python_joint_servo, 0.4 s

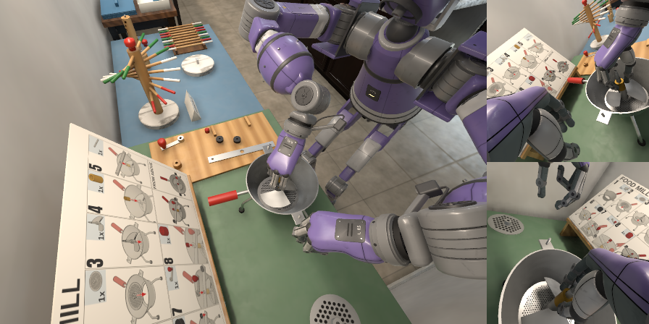R joints 137 19 -103 101 -115 64 -106, 556 58 929, 1 2 -100, 95 31 2, 17, tips 15 31 125, 24 63 126, 6 64 126, -10 43 56. L joints 125 44 -73 66 105 -78 -35, 636 222 1008, 0 0 -100, -54 84 0, 26, tips 15 -27 125, 23 -67 126, 6 -67 125, -10 -40 66. Torso joints 337. Base. Camera 823 220 1448, -35 -44 -83, -78 63 0
right.servo_j([2.386, 0.331, -1.797, 1.762, -2.008, 1.109, -1.848])
right.gripper.move(0.017)
right.move_thumb(0.015, 0.031, 0.125)
right.move_index(0.024, 0.063, 0.126)
right.move_middle(0.006, 0.064, 0.126)
right.move_ring(-0.010, 0.043, 0.056)
left.servo_j([2.177, 0.766, -1.267, 1.144, 1.831, -1.353, -0.619])
left.gripper.move(0.026)
left.move_thumb(0.015, -0.027, 0.125)
left.move_index(0.023, -0.067, 0.126)
left.move_middle(0.006, -0.067, 0.125)
left.move_ring(-0.010, -0.040, 0.066)
torso.move(0.337)
base.move(0.000, 0.000, 0.000)

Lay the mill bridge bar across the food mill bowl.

right.servo_j([2.450, 0.335, -1.743, 1.742, -1.909, 1.154, -1.912])
right.gripper.move(0.026)
right.move_thumb(0.015, 0.027, 0.125)
right.move_index(0.024, 0.067, 0.126)
right.move_middle(0.006, 0.067, 0.125)
right.move_ring(-0.010, 0.042, 0.060)
left.servo_j([2.177, 0.766, -1.268, 1.143, 1.831, -1.353, -0.620])
left.move_thumb(0.015, -0.026, 0.125)
left.move_ring(-0.010, -0.040, 0.065)
